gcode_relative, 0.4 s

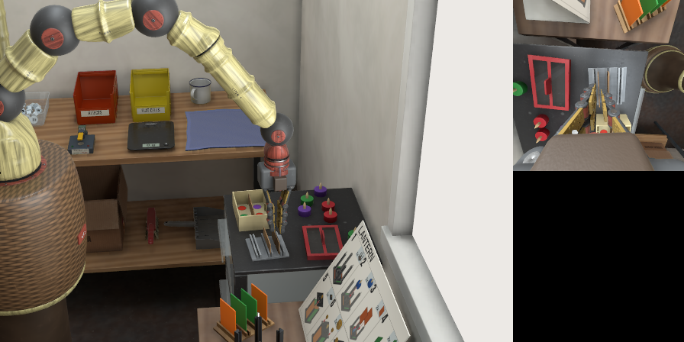R 691 127 79, 0 0 -100, -95 -32 0, 10. Camera 864 -1671 1255, -11 86 -49, 99 12 0

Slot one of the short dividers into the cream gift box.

G91 G1 X-1.1 Y0.6 Z-8.5
